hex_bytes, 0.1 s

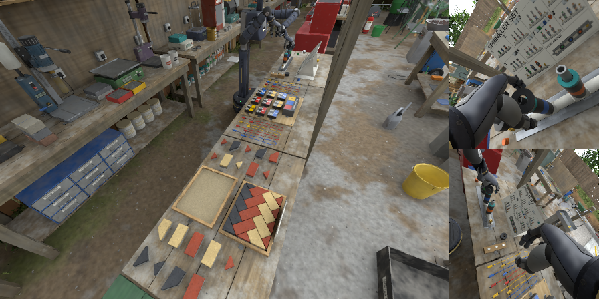R 432 536 1955, 0 100 1, 95 0 31, 27, tips 15 26 124, 23 68 126, 7 68 125, -10 40 66, -21 39 59. L 704 784 2349, 9 99 9, -90 5 43, 77, tips 15 0 124, 24 -93 125, 7 -93 126, -10 -40 66, -21 -39 60. Base. Camera 959, -4 72 69, 100 5 0

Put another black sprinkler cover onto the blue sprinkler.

800800800800800800B6A80080080080080080080080080080080080080080080080B7F87E584975986E313800800800800800800800800800800800800800800800800800800
